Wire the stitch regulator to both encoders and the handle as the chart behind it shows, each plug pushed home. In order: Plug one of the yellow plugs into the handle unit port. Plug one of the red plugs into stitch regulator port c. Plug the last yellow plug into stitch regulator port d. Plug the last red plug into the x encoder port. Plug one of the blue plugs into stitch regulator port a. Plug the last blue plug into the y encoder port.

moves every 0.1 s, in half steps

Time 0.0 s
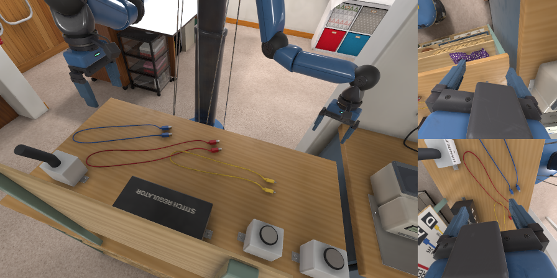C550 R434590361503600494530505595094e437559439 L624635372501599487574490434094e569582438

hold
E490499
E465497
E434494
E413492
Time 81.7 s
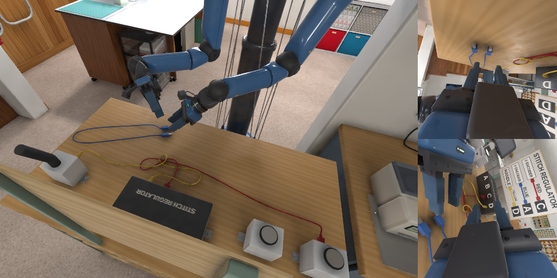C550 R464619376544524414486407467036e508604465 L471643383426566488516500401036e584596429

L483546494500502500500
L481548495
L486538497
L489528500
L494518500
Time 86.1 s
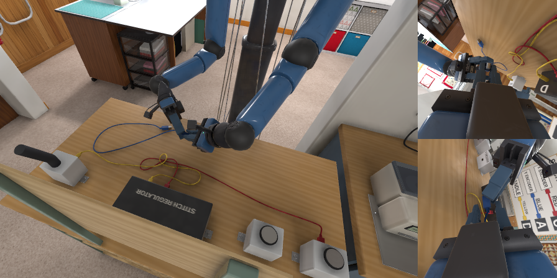C550 R486629360544525414486407466036e513604469 L490628360440561551464537414013e572568390

hold
R500500500
hold
R500500500500500500464
hold
hold
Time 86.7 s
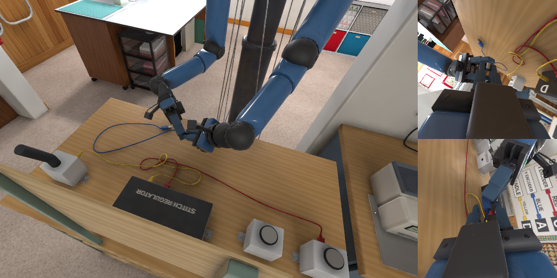C550 R486629359544525414486407466032e513604469 L490628360440561551464537414013e572568390

hold
hold
hold
hold
hold
L500500500500500500523
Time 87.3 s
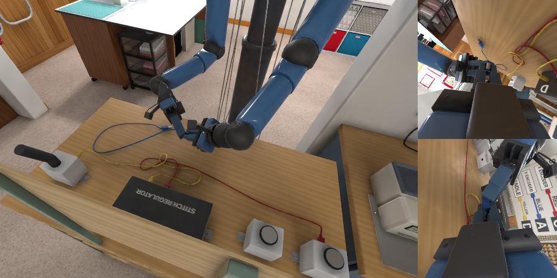C550 R486629359544525414486407466015e513604469 L490628360440561551464537414013e572568390

hold
hold
hold
hold
hold
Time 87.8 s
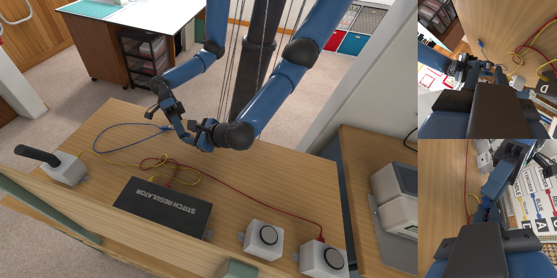C550 R486629359544525414486407466015e513604469 L490628360440561551464537414036e572567390

L510488492
L528470478
L544464470491504505500
L555466470477512517500
R503500497502504495500 L557476480466518524500
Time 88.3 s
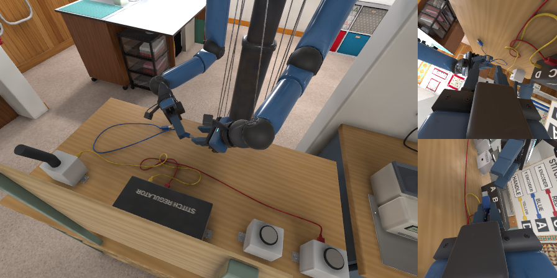C550 R486629359544525414486407466015e513604469 L500620353437562547457523413036e579574391

R508504488512512487500 L551488493459520527500
R512510480522522479500 L545496500457522527500
R517512476530530471500 L543500501455522528500
R520514473532536466500 L540498499454522526500
R521514471530538467500 L542498499455522522500
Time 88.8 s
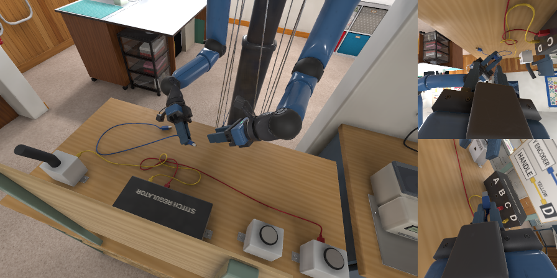C550 R490633353529537412454425453015e515603472 L513619353430563533440474424036e591587402

R521514471528538466500 L542498497454522520500
R519516471526540467500 L542498497452522520500
R519514471524542467500 L542498499452520520500
R520512473521542466500 L542498499453520518500
R518514474519542467500 L540498499454520513500
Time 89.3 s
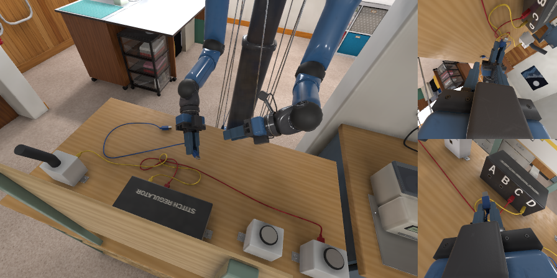C550 R496637345509551414418455464015e513603472 L524619352424562519436436457036e601595412

R518514474518544468500 L540496498453520512500
R518514474516546468500 L542498497451520512500
R518514474514548469500 L542498497450520510500
R520514473512550470500 L542496499450520509500
R520514473510552470500 L544496498449520507500
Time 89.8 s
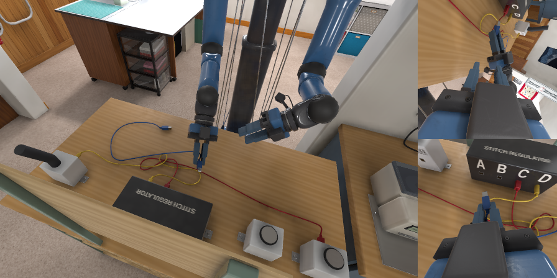C550 R501641337489562422401484501015e511604464 L536618351421561505440420505036e608599421

R518516469508550471500 L544498498449520507500
R520524458505546474500 L542498499448520505500
R520532447504536481500 L542498497448518503500
R519534439503520490500 L544496496447518501500
R516534442 L542496497451516500500
